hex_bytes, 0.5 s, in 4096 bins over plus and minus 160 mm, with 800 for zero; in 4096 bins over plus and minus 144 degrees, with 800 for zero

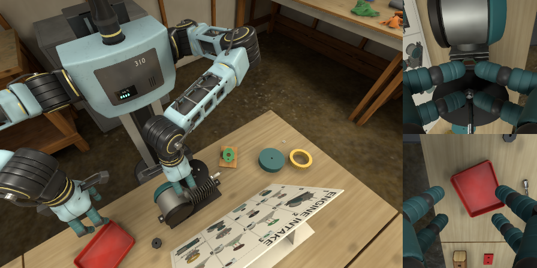R -309 507 151, 1 100 0, 55 0 -84, 54, tips 18 -35 131, 19 35 131, -19 34 131, -19 -35 131. L -98 545 248, 0 100 0, -47 0 88, 7, tips 19 12 109, 19 -12 109, -19 -12 109, -19 11 109. Base. Camera 723, -5 79 61, 100 7 0

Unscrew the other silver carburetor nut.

8008008008008008008478008008008008008008008008008008008007C48AB800801803A76EF1800800800800800800800800800800800800800800800
